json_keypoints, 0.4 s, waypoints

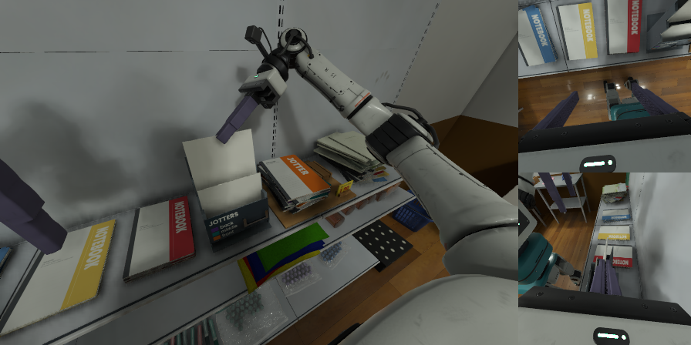R 514 -140 248, -12 77 -63, 98 -2 -21, 2. L 334 166 263, 0 0 -100, 0 -100 0, 128. Base. Head -28 36. Camera 147 -41 416, 71 -38 -59, -47 -88 0
{"right": {"points": [528.4, -231.8, 323.5, 503.0, -139.5, 250.2, 524.6, -139.9, 245.6]}, "left": {"points": [333.5, 165.8, 383.1, 333.5, 91.8, 263.2, 333.5, 239.8, 263.1]}, "base": [0.0, 0.0, 0.000], "head": [-0.486, 0.633]}

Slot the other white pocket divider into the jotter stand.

{"right": {"points": [522.6, -231.6, 300.9, 499.1, -139.3, 227.2, 518.7, -139.8, 223.1]}, "left": {"points": [333.7, 165.8, 383.1, 333.7, 91.7, 263.2, 333.7, 239.7, 263.1]}, "base": [-0.1, 0.0, 0.000], "head": [-0.485, 0.633]}
